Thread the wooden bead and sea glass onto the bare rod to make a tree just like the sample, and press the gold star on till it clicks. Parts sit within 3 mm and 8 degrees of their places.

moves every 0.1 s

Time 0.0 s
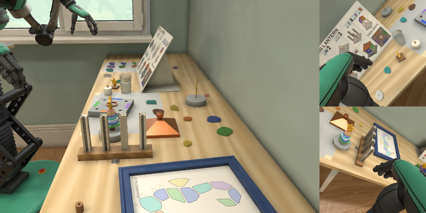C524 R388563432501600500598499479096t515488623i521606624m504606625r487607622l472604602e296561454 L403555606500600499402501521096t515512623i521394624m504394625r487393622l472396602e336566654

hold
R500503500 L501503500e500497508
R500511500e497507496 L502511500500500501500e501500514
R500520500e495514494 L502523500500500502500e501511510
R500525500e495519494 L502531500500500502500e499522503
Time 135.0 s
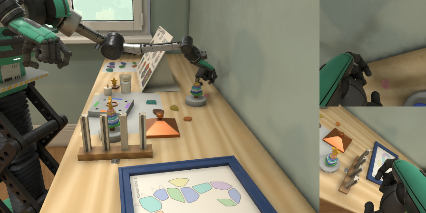C524 R424553423500600500600500499030t516516607i516578608m506544574r490540566l478539559e339528367 L553609550499600500410499456020t517478606i517429608m506456574r490460566l479461560e447563556

L508526499500503499500
L505523499
L502517499
L500509500
hold
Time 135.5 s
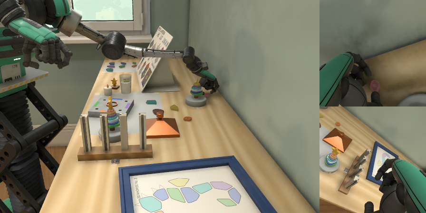C524 R424553423500600500600500499030t516516607i516578608m506544574r490540566l478539559e339528367 L555619549500600500409500458020t517478606i517429608m506456574r490460566l479461560e449562552

hold
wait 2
L500500500
L500502500
L499504500
L499505501
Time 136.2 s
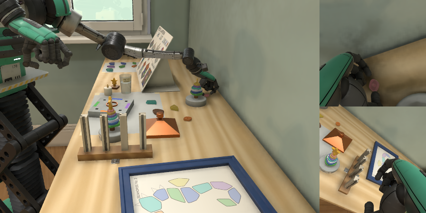C524 R424553423500600500600500499030t516516607i516578608m506544574r490540566l478539559e339528367 L555621549500600500409500458020t517478606i517429608m506456574r490460566l479461560e449562552

L500505501
L500504500
L500505499
L500505499
L500499500
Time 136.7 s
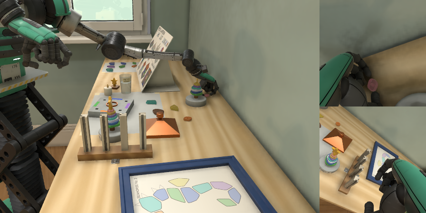C524 R423552423500600500600500499030t516516607i516578608m506544574r490540566l478539559e339528367 L555622550501600500409501458020t517478606i517429607m506456574r490460566l479461560e449562551

L499499500
hold
hold
hold
hold
Lt500497500i500503500
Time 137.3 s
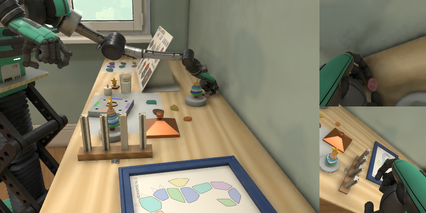C524 R424553423500600500600500499030t516516607i516578608m506544574r490540566l478539559e339528367 L555622550500600500409500458020t517478606i517429608m506456574r490460566l479461560e449563552

L500500499500501501500t501495500i501505500
hold
Li500505500
Lt500498500i500505500
Lt500498500
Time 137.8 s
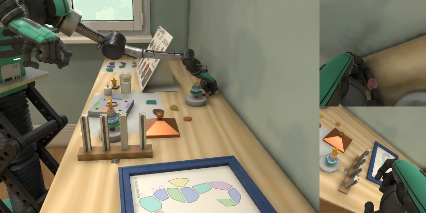C524 R424553423500600500600500499030t516516607i516578608m506544574r490540566l478539559e339528367 L555622549499600500409499459012t517473607i518436608m506456574r490460566l479461560e449562552

Lt500502500i500501500
Lt500499499i500502499m500500498r500500499l500500499
Lt500498499i500503499m500500497r500500497l500500497
L500499500t500496499i500504499m500500497l501500497
L500495500t500496499m500500497r500500497
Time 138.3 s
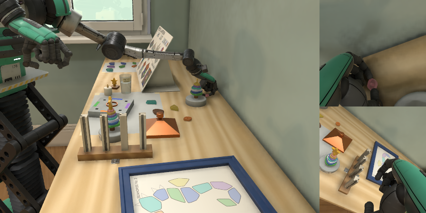C524 R424553423500600500600500499030t516516607i516578608m506544574r490540566l478539559e339528367 L555622549499600500409499459010t517472606i518437608m506456571r490460563l479461557e449562552

L500489501t500497499m500500497r500500497l501499498
L500481501t500498499i500503499m500500497l500500498
L499473500m500500497r500499498l500499498
L498462498500502500500m500500499
L496454496500503500500t500499499
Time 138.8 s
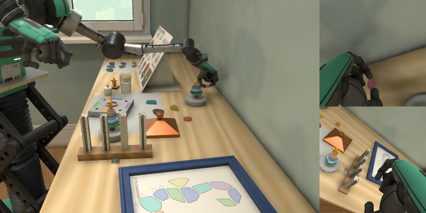C524 R424553423500600500600500499030t516516607i516578608m506544574r490540566l478539559e339528367 L555608549500600500408500461010t517471607i518436608m506456567r490459560l479460554e448562555

L493449494500505500500
L489449490500507500500i501504498
L481456484500508501500t500498499
L474465477500508501500m500500499r500499499
L469481472500508501500t500497498i500505498m500499498r500499498l500500499
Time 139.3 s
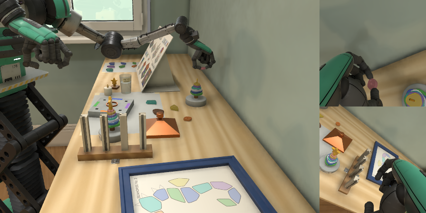C524 R424553423500600500600500499030t516516607i516578608m506544574r490540566l478539559e339528367 L545585541501600501404501472010t517471607i518436608m506456567r490459560l479460554e446563561

L468493471500507500500
L473500476499505501500i501505498m500500498l500499499
L481500484499503501500r499499499l500499499
L491500492
L497501497
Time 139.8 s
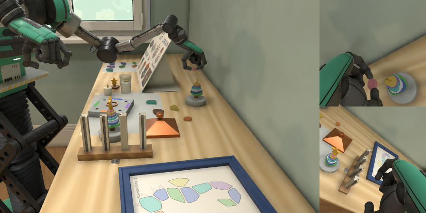C524 R424553423500600500600500499030t516516607i516578608m506544574r490540566l478539559e339528367 L535585532501600500402501478010t518471607i518436608m506456565r490458558l478458553e441569563

hold
L500500500
L501501499
L506507493
L511513488
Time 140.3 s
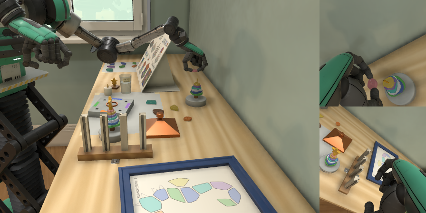C524 R424552423500600500600500499030t516516607i516578608m506544574r490540566l478539559e339528367 L537587530500600500402500479010t518471607i518436608m506456565r490458558l478458553e441569562

L510515489
L506514494500501500500
L502508498
L500502500500500500500
hold
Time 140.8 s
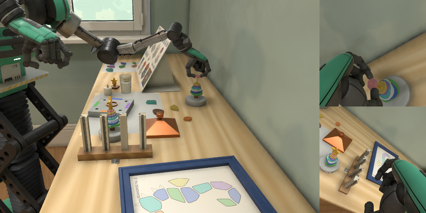C524 R424553423500600500600500499030t516516607i516578608m506544574r490540566l478539559e339528367 L539592528500600500402500479010t518471607i518436608m506456565r490458558l478458553e442569559

hold
L500501500
L500503500
L499504500500499499500
L499505500
L500505500
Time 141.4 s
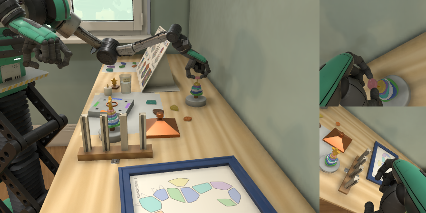C524 R424553423500600500600500499030t516516607i516578608m506544574r490540566l478539559e339528367 L539593528500600500402500478010t518471607i518436608m506456565r490458558l478458553e441570559

L500504500e500499503
L500504500
L500505500
L500505500
L500505500
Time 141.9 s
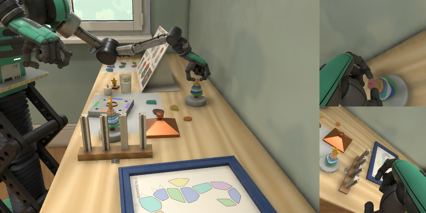C524 R424553423500600500600500499030t516516607i516578608m506544574r490540566l478539559e339528367 L539596528500600500402500478010t517471606i518436608m506456565r490458558l478458553e441570560

L500505500
L500505500
L500504500
L499504500
L499505500
